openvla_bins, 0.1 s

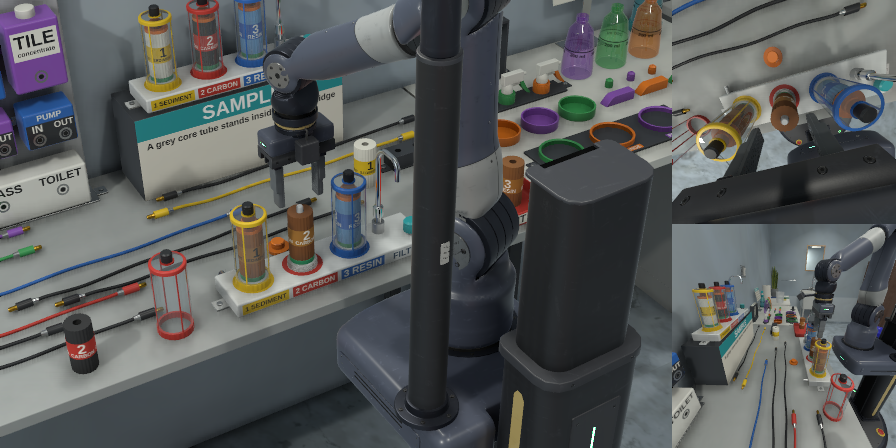R -59 -50 1769, 2 81 58, 86 -31 41, 58. Base. Camera 1949, -2 -82 -58

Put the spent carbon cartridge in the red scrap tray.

128 130 129 128 128 128 134 128 128 128
